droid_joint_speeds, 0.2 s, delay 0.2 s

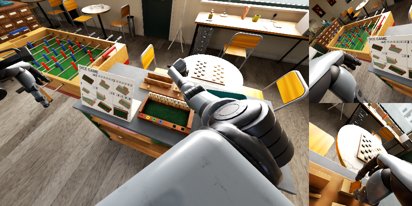R joints 34 33 3 33 -8 -57 62, 585 -644 60, -8 -5 -100, 35 -94 1, 7, tips 15 30 123, 25 64 124, 6 44 66, -13 41 58. L joints 60 65 -39 134 61 -98 72, 516 123 437, 0 0 -100, -100 0 0, 96, tips 17 13 122, 29 -106 123, 6 -107 125, -18 -107 121. Torso joints 802. Base. Head -34 54. Camera 111 -41 707, 49 -33 -81, -56 -83 0

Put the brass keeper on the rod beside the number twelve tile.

[-0.18, 0.06, 0.23, 0.80, 0.05, -0.61, -0.29, 1.00, 0.000, 0.000, 0.000, 0.000, 0.000, 0.000, 0.000, 0.005, -0.007, 0.000, 0.000, 0.000, 0.01, -0.01, -0.01, -0.02, -0.01, 0.00, 0.00, 0.00, 0.000, 0.000, 0.000, 0.000, 0.000, 0.000, 0.000, 0.000, 0.000, 0.000, 0.000, 0.000, 0.000, 0.000, 0.000, 0.00, 0.00, 0.00]
